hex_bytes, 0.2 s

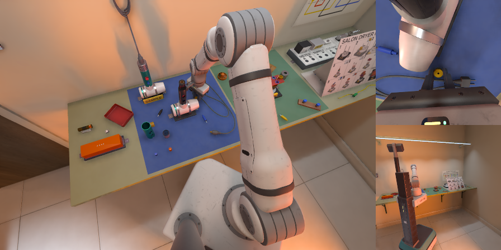R 49 719 538, 0 100 0, -73 0 68, 22. Base. Head 28 63. Camera 739, 0 89 45, 100 0 0

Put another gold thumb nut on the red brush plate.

7FF8016ED800800800FF2800800800800800
